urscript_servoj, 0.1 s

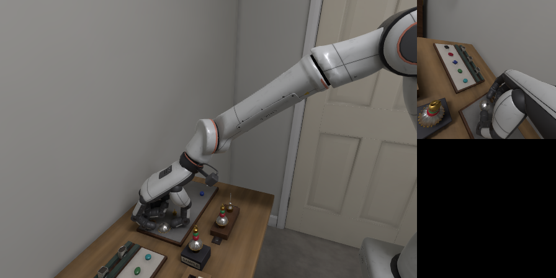R joints 0 24 104 37 29 -73, 695 85 14, 0 0 -100, 87 49 0, 20, tips 24 37 155, 24 96 157, 8 61 105, -14 57 94, -31 55 84. Torso joints 461. Camera 391 516 497, 34 -85 -39, -93 -38 1
servoj([0.0000, 0.4214, 1.8142, 0.6484, 0.5078, -1.2750])
rq_move(218)
set_thumb([0.024, 0.037, 0.155])
set_index([0.024, 0.096, 0.157])
set_middle([0.008, 0.061, 0.105])
set_ring([-0.014, 0.057, 0.094])
set_little([-0.031, 0.055, 0.084])
set_torso([0.461])

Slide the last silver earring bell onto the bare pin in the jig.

servoj([-0.0008, 0.4241, 1.8156, 0.6554, 0.5036, -1.2798])
set_middle([0.008, 0.061, 0.104])
set_ring([-0.014, 0.057, 0.093])
set_little([-0.030, 0.055, 0.084])
